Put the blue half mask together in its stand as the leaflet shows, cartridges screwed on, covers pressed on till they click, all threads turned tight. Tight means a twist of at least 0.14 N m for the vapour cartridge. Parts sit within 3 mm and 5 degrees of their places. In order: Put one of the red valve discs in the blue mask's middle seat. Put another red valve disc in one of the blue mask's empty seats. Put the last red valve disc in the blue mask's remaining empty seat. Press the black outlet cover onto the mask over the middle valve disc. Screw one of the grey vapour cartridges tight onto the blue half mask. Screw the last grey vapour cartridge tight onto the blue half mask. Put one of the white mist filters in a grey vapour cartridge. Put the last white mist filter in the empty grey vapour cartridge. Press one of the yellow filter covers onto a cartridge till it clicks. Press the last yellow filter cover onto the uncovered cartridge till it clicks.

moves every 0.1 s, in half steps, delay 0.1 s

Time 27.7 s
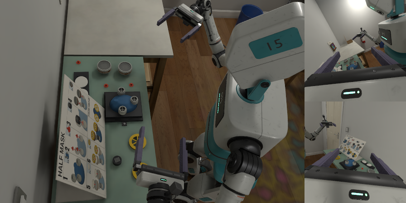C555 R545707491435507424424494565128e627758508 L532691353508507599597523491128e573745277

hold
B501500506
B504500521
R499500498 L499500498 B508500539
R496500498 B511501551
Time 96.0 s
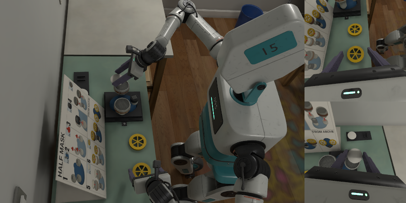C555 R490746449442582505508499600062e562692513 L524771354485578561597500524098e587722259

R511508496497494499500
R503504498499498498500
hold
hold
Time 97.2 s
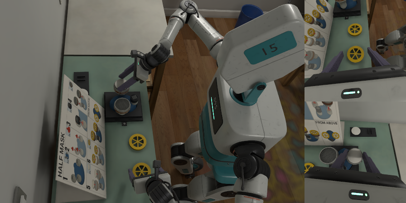C555 R494752448443582501502500600062e564695515 L524771354485578561597500524098e587722259

hold
hold
hold
R500498500
R497490499
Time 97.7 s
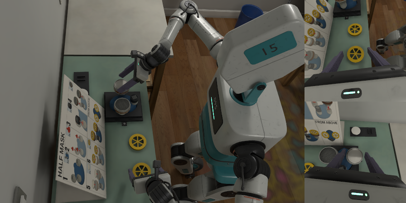C555 R494753448443582501502500600078e564695515 L524771354485578561597500524098e587722259

R491482501
R466486501500496500500
R438496502499490503504
R418512499499480503500
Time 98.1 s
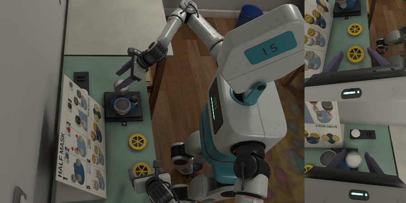C555 R489750448443582500500500600078e564694515 L524771354485578561597500524098e587722259

R410524497498472504500e485514490
R408532498497468506500e484518489
R410538497498468508500e484518489
R412544496498468508500
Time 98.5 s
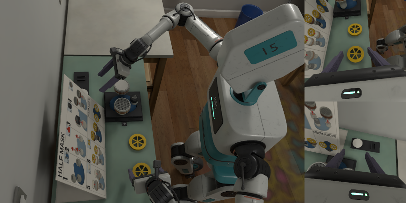C555 R469755448442580487479501598082e560697512 L524772354485578561597500524098e587722259

R416544496497468511500
R427546494497472511500
R441544495499476510500
R462534495500482507500
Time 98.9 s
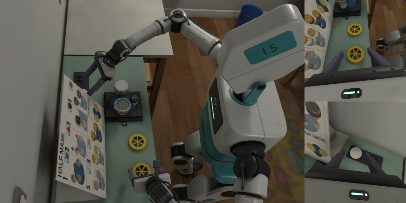C555 R452765447442576472458501591082e554703508 L524771354485578561597500524098e587722259

R481524495499490505500
R494512497
hold
R500500500
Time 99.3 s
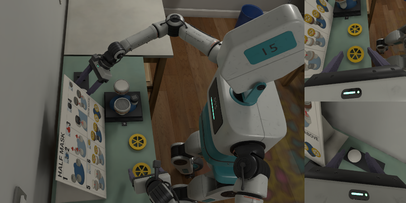C555 R448770446441574468452500588082e552707505 L524771354485578561597500524098e587722259

hold
R498502501
R496508498
R494514494
R492518495500498500500
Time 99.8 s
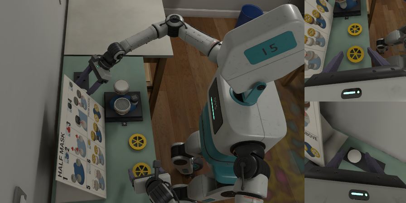C555 R448771446441574468452500588082e552708505 L524771354485578561597500524098e587722259

R495518499
R497514499
R500512500
R500508500
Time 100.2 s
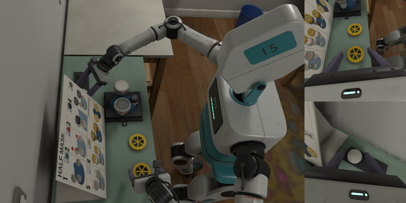C555 R447774445441574467451500587082e551710503 L524771354485578561597500524098e587722259

hold
hold
R500500500500500500478
hold
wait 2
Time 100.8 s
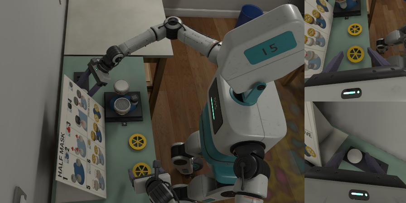C555 R447775445441574467451500587076e551710503 L524771354485578561597500524098e587722259

hold
hold
R500498500
R500488500
R502474499500502500500
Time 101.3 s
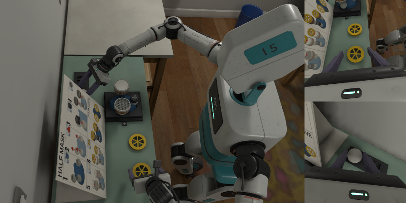C555 R447775445441574467451500587062e551710503 L524771354485578561597500524098e587722259

R511452496500504500500
R523434488499508498500
R542424480499510498500
R561426469502510499500e522454522
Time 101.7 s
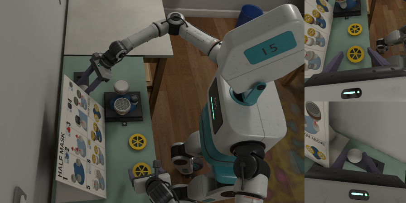C555 R450763444440574470455500589062e552705505 L524771354485578561597500524098e587722259

R574436463502512499500e520460518
R582448458499512498500e517466513
R587462455499512498500e512478509
R592470455502512499500e508480505
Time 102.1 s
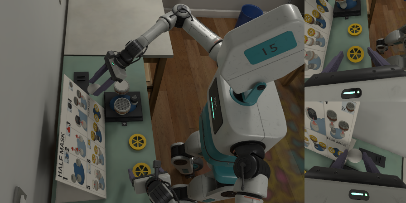C555 R467749435438574475463500593062e557697509 L524772354485578561597500524098e587722259

R593478452502510499500e498484497
R593488452499510498500e492486491
R586498456499510498500e485488483
R574506463500508500500e481492476
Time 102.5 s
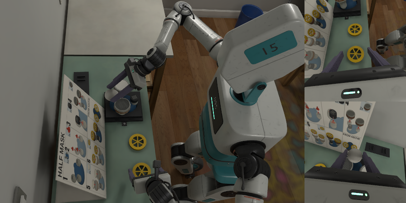C555 R487745425436574481472500596062e557693509 L524771354485578561597500524098e587722259

R549512473500506500500
R524514486499504498500
R510512494
hold
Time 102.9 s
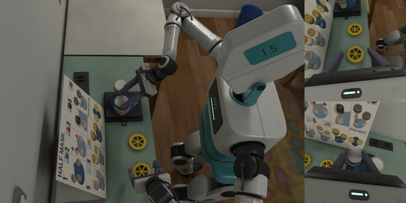C555 R496747420435574484476500597062e554693506 L524771354485578561597500524098e587723259

hold
hold
R500508500
R503516501
R503520501502500499500
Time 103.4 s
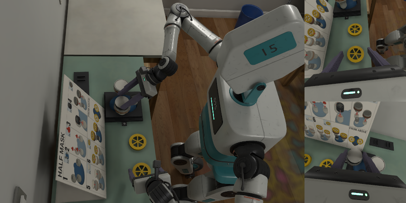C555 R496749420435574484476500597062e553693505 L524771354485578561597500524098e587723259

R500518500
R500512500
R500508500500500500517
hold
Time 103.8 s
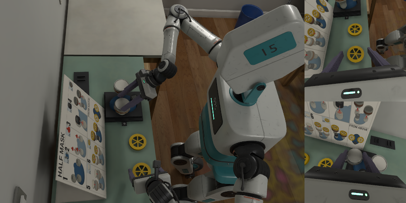C555 R497752421435575484476500597062e553695505 L524771354485578561597500524098e587723259

hold
hold
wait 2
R500498500
R503488501
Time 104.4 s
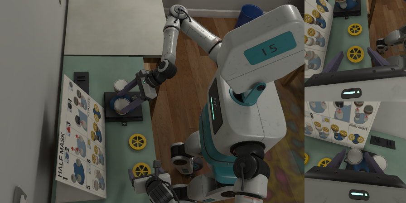C555 R497752421435575484476500597079e553695505 L524771354485578561597500524098e587723259

R509476499500500500520
R523460488502496499500
R536452474501490497500
R551476449503480494500e487468478
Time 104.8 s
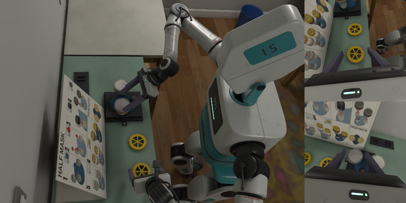C555 R499747420436575484475499597082e553693505 L524771354485578561597500524098e587723259

R559508428505472492500
R555538421505470492500
R547560423504470491500
R538572426503468494500
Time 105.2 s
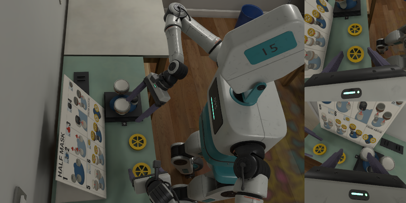C555 R509746408442578476460498592099e548689498 L524771354485578561597500524098e587722259

R530576433501468495500e471540463
R521576446500472496500e480538474
R513570460500476496500
R506552475501482497500
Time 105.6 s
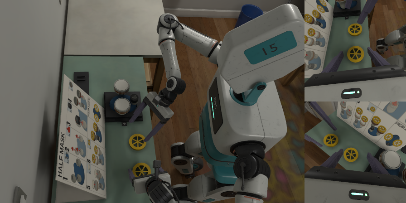C555 R518764391454581465438499578099e541698489 L524771354485578561597500524098e587722259

R500530488499488498500
R500514496
hold
hold
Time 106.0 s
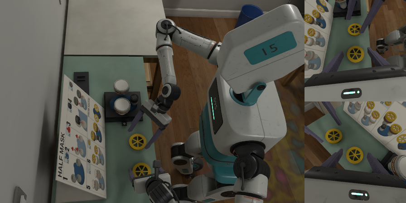C555 R518772388459582460430500572099e540703488 L524771354485578561597500524098e587723259

hold
R494512497
R489524493
R491526493
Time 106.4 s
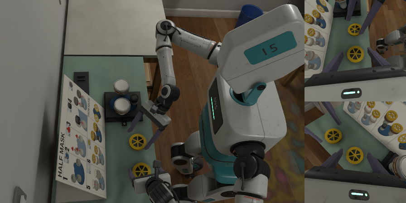C555 R517774387459582460431500572099e540703488 L524771354485578561597500524098e587722259

R498522497
R499516498
R500510500
hold
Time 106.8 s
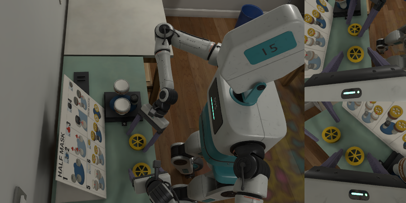C555 R517778386459582460431500572099e539707487 L524771354485578561597500524098e587722259

hold
R500500500500500500472
hold
hold
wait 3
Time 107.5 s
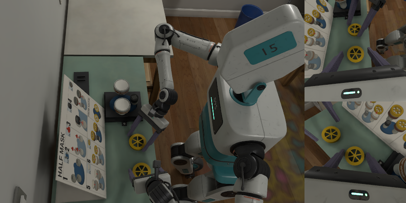C555 R517778386459582460431500572078e539707487 L524771354485578561597500524098e587723259

R500496500500500500490
R500488500500500500490
R500474500500502500490e498476501
R497450506500506500500e501460502 Le502500499
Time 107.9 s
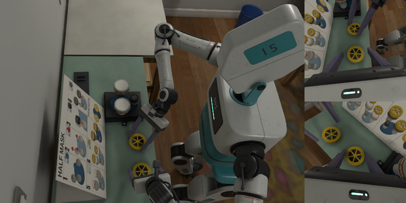C555 R517777386459582460431500572077e539707487 L524771354485578561597500524098e587723259

R495426515502510499500
R490412529502512499500
R483408545502514499500
R474414562500514500500
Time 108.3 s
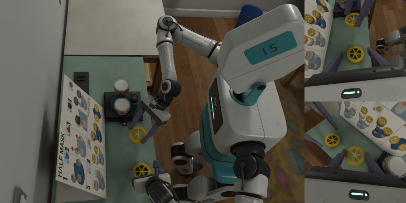C555 R515762390457582463435500576077e541697489 L524771354485578561597500524098e587723259

R470426576500514500500e547460556
R467444589500516500500e556470562
R464458596500516500500
R460474601502516499500
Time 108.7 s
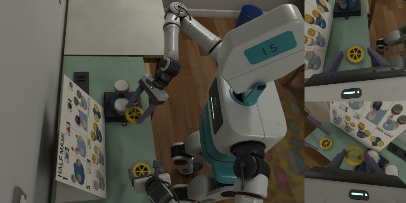C555 R509746406453582468445500583077e551688502 L524771354485577561597500524098e587722259

R459486603503516501500
R460498605501516502500
R462508604501514502500
R464516593501514502500
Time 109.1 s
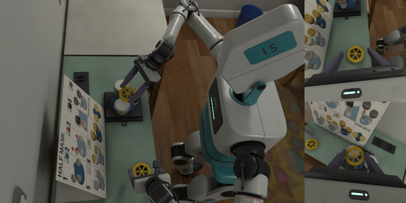C555 R501742429449582474455500589077e565691515 L524771354485577561597500524098e587722259

R471522577500512500500
R481522551500510500500e525508515
R489520528
R494510510501502502500
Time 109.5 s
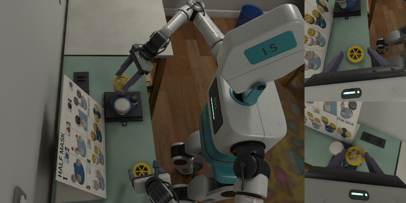C555 R494747446447582478463500593077e574695521 L524771354485578561597500524098e587722259

hold
hold
R499510498501500495500
R497520499503500489500
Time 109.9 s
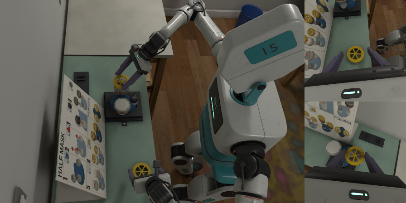C555 R494748447446582479463500593077e574696522 L524771354485578561597500524098e587722259

R497520499504500491500
R500514500501500495500
R504508500501500497500
R505504501
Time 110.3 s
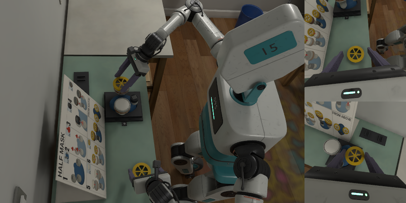C555 R493752447452586481463500593077e571696520 L524772354485578561597500524098e587722259

R505504501499500503500
R503506501497500506500
R500506500496500509500
R497508499498500508500
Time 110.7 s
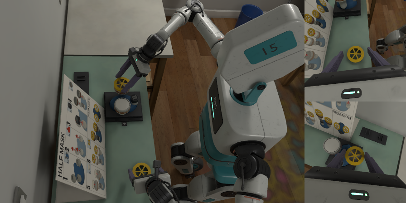C555 R494753447450584480463500593077e573697521 L524771354485578561597500524098e587722259

R497506499498500504500
hold
R500506500
hold
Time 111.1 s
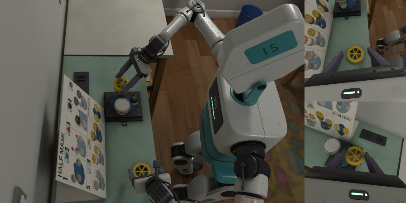C555 R494753447447582479463500593077e575698522 L524771354485578561597500524098e587722259

R500508500
R500514500501500497500
R500524500502500496500
R500536500503500494500
R500544500
R502544499502500492500
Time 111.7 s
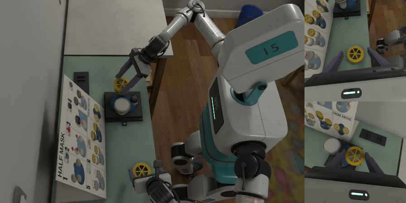C555 R494753447446582480464500593077e574698522 L524771354484578561597500524098e587722259

hold
hold
hold
R504524500499498494500
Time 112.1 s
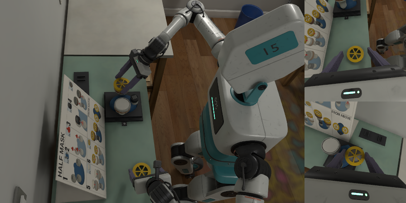C555 R494755447446582481464499593077e573698521 L524771354484577561597500524098e587722259

R504512500498498497500
R503502498
R503494498499500498500
R502488499
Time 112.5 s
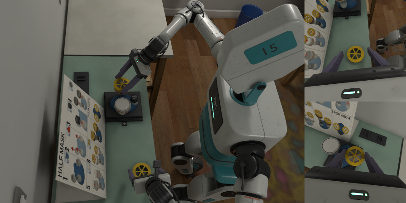C555 R494755447447582480463499593077e574698522 L524772354485578561597500524098e587722259

R501484497
hold
hold
R502496499
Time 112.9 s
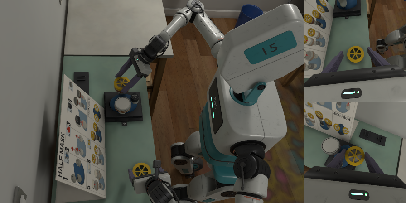C555 R494753447447582480464499593077e574698521 L524771354485578561597500524098e587722259

hold
hold
hold
R500504500 L497512506
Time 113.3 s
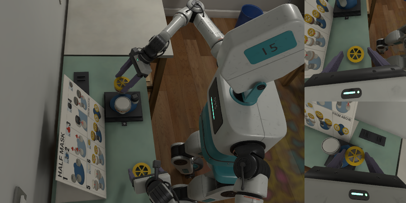C555 R494752447447582480464499593077e574698521 L524771354485578561597500524098e587722259

R502510499 L495524512
R502514499 L497528511
R502510499 L499524505
L499516503498500501500
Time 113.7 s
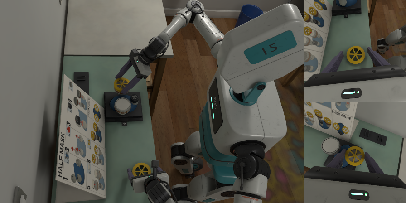C555 R494755447446582480464499593077e574698522 L523776356485578561597500524098e586725261

R502506499497500499500 L499510498
hold
hold
L500500500
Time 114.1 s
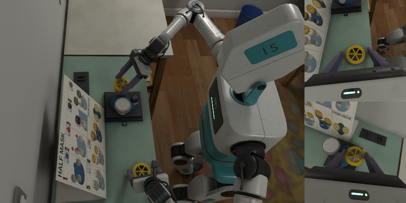C555 R494755447446582480464499593077e574699522 L523778356484578561597501524098e586726261

R502508499499500498518 L500500500500500500472
hold
hold
hold
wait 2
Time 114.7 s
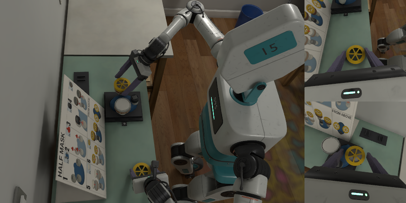C555 R494756447446582480464500593095e574699522 L523778356484578561597501524076e586726261

R498494501e504488502 L500494500500500500490
R499484503e503490501 L499482503500500500490
R498466504e503488501 L496462509500498500490
R493446509500502500500 L492440521500496500500
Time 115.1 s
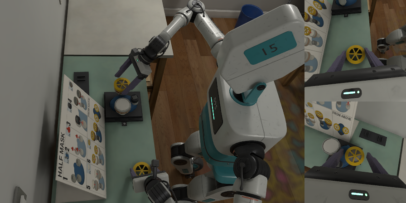C555 R494753447447582479464500593095e575697522 L523775356484578561597500524076e586726261

R479434519499506503500 L484428540499494498500
R461434537499510505500 L476426561499490498500
R448454554499512505500 L470432578500490500500
R439482566497514506500 L467442589501490502500
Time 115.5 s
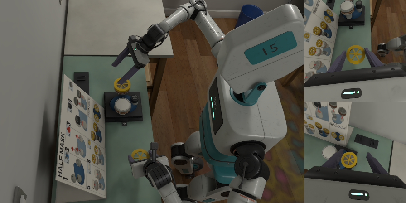C555 R488739453443580482469500595095e575694522 L519760367481579559595500530076e575728266

R437506567497512506500 L463454594501490502500
R442518560500510507500 L462462597500490500500
R456520544501508506500 L461468600500490500500
R472514528500506504500 L461474602501488502500
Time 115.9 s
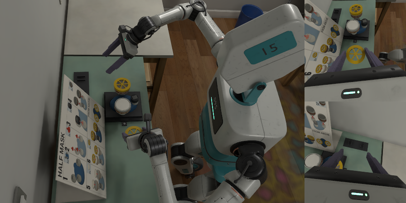C555 R475741467439578486477500597095e576696522 L511750388477579557593500537076e553731284

R486506515499504503500 L462482604503488501500
R495502508 L462486604503490501500
L462492597502492503500
L467502585502492503500
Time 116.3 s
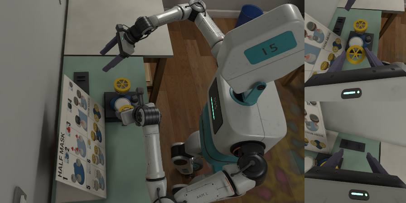C555 R472742470437577487479500598095e576697522 L502746410473579556590500544076e538728306

L476508565501492502500
L484512540
L491512519503498501500
hold
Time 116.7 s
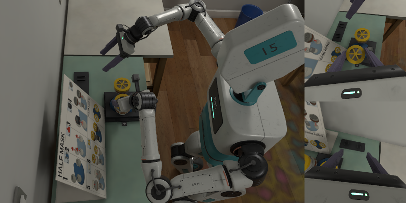C555 R472742470437577487479500598095e576697522 L498748423470578554588501548076e534726320

hold
hold
hold
L500508500495500496500
L501514502490500494500
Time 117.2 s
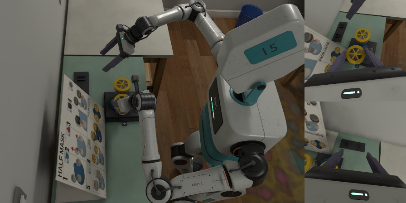C555 R472742470437577487479500598095e576697522 L497748423469578555588500548076e534727320

L502516503491500496500
L500514500495500499500
L501508495
L503504494
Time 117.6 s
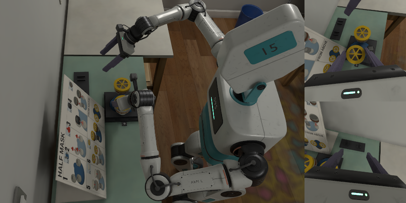C555 R472742470437577487479500598095e576697522 L498751423472582550588500548076e534726323

L502504496503500501500
L502506499505500501500
L500508500506500503500
L500508500508500505500
